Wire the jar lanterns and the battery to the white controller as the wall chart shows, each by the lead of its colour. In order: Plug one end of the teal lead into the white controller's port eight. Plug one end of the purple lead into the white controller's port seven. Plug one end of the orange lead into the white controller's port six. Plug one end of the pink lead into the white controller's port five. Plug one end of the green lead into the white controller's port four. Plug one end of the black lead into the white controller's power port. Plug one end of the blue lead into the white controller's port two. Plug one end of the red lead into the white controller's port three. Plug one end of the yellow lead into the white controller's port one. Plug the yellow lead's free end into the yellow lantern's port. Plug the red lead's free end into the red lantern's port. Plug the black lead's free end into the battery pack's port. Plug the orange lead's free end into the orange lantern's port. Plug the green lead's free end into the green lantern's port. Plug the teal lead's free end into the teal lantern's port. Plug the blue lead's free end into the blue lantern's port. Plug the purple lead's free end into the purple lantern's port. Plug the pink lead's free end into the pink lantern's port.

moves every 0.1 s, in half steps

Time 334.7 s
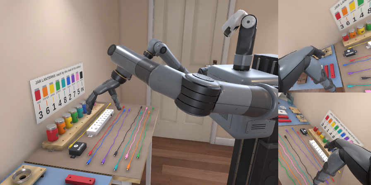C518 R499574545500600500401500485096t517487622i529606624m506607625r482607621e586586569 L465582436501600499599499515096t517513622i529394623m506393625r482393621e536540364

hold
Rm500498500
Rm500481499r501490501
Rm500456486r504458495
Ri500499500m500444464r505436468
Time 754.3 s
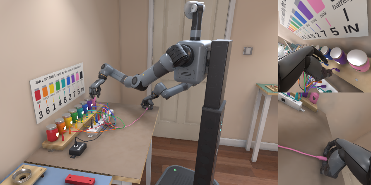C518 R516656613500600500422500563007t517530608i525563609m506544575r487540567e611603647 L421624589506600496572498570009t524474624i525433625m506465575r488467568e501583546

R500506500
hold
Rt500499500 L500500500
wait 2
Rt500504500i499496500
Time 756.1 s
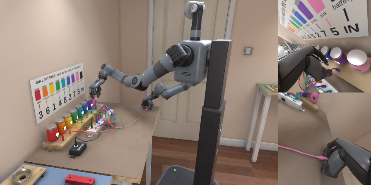C518 R516656613500600500422500563000t517534606i525556608m506544569r487540561e611603647 L421624589506600496572499570009t524474624i525433625m506465575r488467568e501583546

Rm500500497r500500497
Rm500500497
Rm500500497r500501498
hold
Rm500501498r500501498
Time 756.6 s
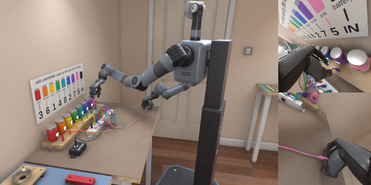C518 R516656613500600500422500563000t517534606i525557608m506544565r487541558e611603647 L421623589506600496572499570009t524474624i525433625m506465575r488467568e501583546

hold
R500492500t501506498i500495498r500501499 L510496501504506501500
R498474500t501507498i500494498m500500499r500502499 L526490500512518502500
R492450497i499493497e487498506 L539486497518526505500
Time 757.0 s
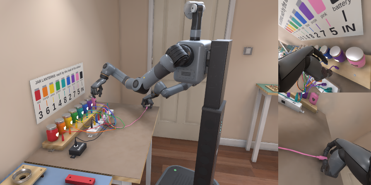C518 R515653613500600500422500563000t517535607i525556608m506545564r486543556e611603647 L425622590505600501578495563009t524474624i525433625m506465575r488467568e503587542

R483430494e473500504 L543484496522528505500e531550438
R471424490496502501500t501507497i499493496e468502497 L545484498522528505500
R461432488485506506500t502507497e473504490 L544486500522528505500
R457446488476510511500e482506487 L542488502522530503500
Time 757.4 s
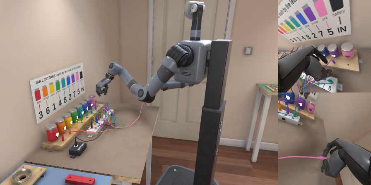C518 R509638610496600493424502565000t516535607i525556608m506545564r486543556e606603647 L434619590503599517589490544009t524474624i525433625m506465575r488467568e510597529

R455456488470512514500e486508486 L544488502522530503500
R452466485467512516500 L544488502522528505500
R448474484467512516500 L544490502522528505500
R446482484467512516500 L544492502522530503500
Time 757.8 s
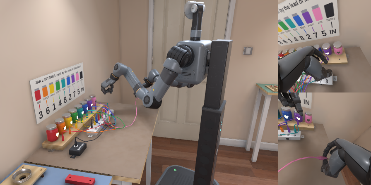C518 R497631606484594470430511570000t516535607i525556608m506545564r486543556e603605643 L444616591504595532597488521009t524474624i525433625m506465575r488467568e519604520

R446488484467512518500 L544492502522530503500
R444490482467512518500 L544492500522528505500
R444494482467512516500 L544492500522528505500
R448498483469512516500 L544494502522530503500
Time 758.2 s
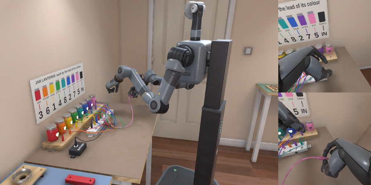C518 R485629602471582450434520572000t516535607i525556608m506545564r486543556e599607637 L454614592509589545600490498009t524474624i525433625m506465575r488467568e529607510

R452502485472512514500e489504478 L544496502522530503500
R464504487478510511500e490502484 L544498502522528505500
R475502492485506508500 L544500502522528505500
R488502496 L544502500522530505500
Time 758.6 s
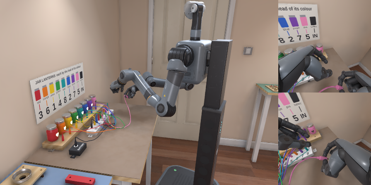C518 R477629599462571441437527573000t516535607i525556608m506545564r486543556e597608633 L464614593517581556597496475009t524474624i525433625m506465575r488467568e537608502

R496500497498502502500 L544504500522530503500
L540508500522528503500
L537514497520526503500
L531520494516522502500
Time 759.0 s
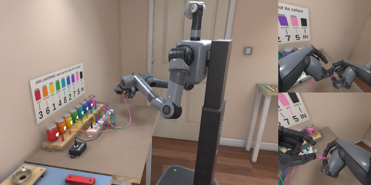C518 R477629599462571441437527573000t516535607i525556608m506545564r486543556e597608633 L473616593527573563590504456009t524474624i525433625m506465575r488467568e544607493

L523524493512514502500
L513528492506508501500
L505530491
L501526492
